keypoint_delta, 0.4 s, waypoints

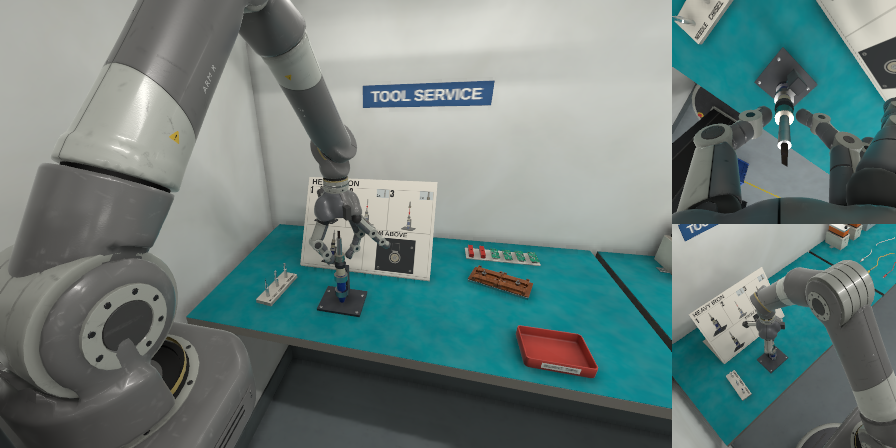R -12 428 721, 0 100 0, 91 0 41, 32, tips 0 -28 175, 30 124 157, 0 27 178, -30 122 159. Base. Camera 590, -2 43 90, 100 5 0

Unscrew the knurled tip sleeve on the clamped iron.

R500500500496500546502500454t500500500i500499501m500500500r500503497 B500500500
